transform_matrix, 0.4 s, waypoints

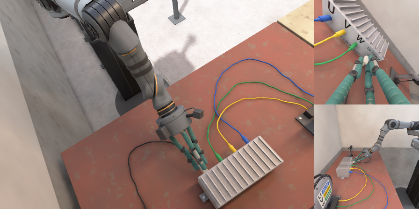R 752 -42 55, 82 1 -58, 58 0 82, 21. Camera 880 -146 789, -48 12 -87, 52 84 -16
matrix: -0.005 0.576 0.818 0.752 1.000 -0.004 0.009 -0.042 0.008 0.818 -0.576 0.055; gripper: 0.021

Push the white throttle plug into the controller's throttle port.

matrix: -0.005 0.564 0.826 0.769 1.000 -0.004 0.009 -0.042 0.008 0.826 -0.564 0.058; gripper: 0.000
